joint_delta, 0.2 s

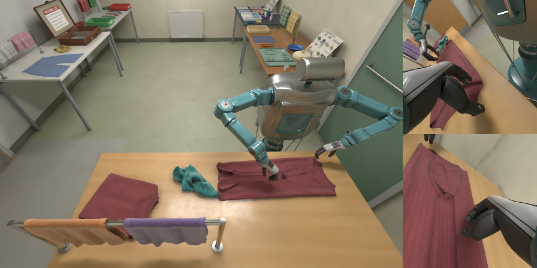R joints 114 64 -118 108 -76 37 157, 502 -245 871, 0 0 -100, 55 84 0, 16, tips 15 31 125, 21 62 125, 4 62 125. L joints 79 66 -84 134 88 -52 -25, 346 152 854, 0 1 -100, -3 100 1, 66, tips 15 -6 124, 21 -87 126, 4 -87 125. Torso joints 233. Base. Camera 1057 -617 1793, -70 -1 -72, 0 100 -1

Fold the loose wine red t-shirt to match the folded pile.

R493441518487509503507506t500498500i500502500m500502500 L504486503500494496518501t500500500i500499500m500501500 B500500500
